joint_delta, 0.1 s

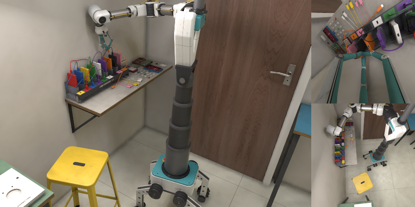R joints 82 34 -89 86 69 -104 32, 649 -285 1074, -1 -39 -92, 95 30 -13, 0, tips 0 -4 201, 4 3 201, -6 5 201. Torso joints 518. Base. Camera -279 1322 1737, 27 -81 -52, -94 -34 4

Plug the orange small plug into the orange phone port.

R496544509564489534461539t500525488i472483484m529481484 B500500500
